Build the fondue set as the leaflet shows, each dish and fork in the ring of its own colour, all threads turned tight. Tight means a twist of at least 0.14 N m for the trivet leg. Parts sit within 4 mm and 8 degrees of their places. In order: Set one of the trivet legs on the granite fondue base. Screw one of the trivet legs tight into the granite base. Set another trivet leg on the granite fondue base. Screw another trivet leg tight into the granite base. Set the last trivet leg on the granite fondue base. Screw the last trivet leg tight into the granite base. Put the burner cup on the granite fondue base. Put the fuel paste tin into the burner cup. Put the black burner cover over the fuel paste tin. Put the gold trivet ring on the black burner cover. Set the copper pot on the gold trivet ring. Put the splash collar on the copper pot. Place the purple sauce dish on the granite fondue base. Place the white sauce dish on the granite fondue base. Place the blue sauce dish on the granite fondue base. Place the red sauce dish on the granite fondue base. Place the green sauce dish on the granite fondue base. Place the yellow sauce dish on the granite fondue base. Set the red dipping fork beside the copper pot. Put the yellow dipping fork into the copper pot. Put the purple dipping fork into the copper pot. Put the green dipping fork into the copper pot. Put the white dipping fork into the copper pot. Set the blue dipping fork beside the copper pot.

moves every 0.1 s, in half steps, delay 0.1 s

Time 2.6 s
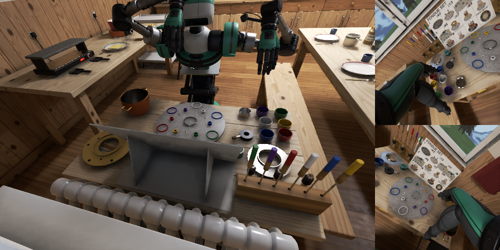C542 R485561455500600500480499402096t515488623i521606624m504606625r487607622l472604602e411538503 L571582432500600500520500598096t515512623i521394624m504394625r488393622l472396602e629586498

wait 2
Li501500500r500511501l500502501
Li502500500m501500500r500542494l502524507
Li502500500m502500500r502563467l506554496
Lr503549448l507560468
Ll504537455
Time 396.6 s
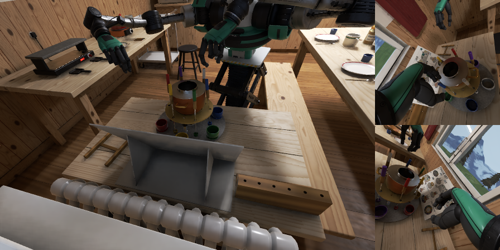C542 R431567414517597480562474426022t515528624i523565626m506565625r490541566l478539559e448547508 L517560411496600499591503542039t515480625i524426626m506426625r490460566l478461559e623528400

L507474522
L503488507
hold
hold
hold
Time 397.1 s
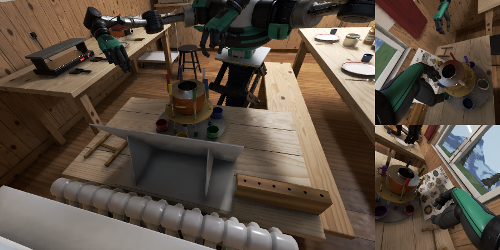C542 R432567414517597480562474426022t515528624i523565626m506565625r490541566l478539559e448547508 L518557414497600500591503542039t515480625i524426626m506426625r490460566l478461559e623526401

hold
hold
hold
hold
hold
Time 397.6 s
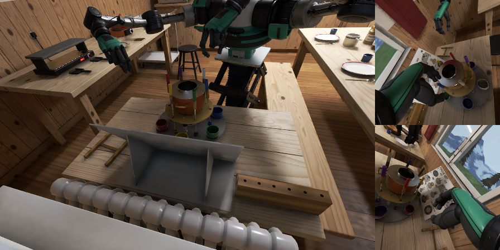C542 R432567414517597480562474426022t515528624i523565626m506565625r490541566l478539559e448547508 L518557414497600500591503542039t515480625i524426626m506426625r490460566l478461559e623526401

hold
hold
hold
hold
hold
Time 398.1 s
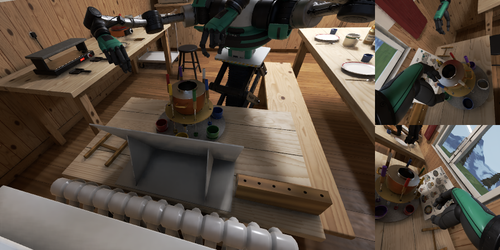C542 R432567414517597480562474426022t515528624i523565626m506565625r490541566l478539559e448547508 L518557414497600500591503542039t515480625i524426626m506426625r490460566l478461559e623526401

done
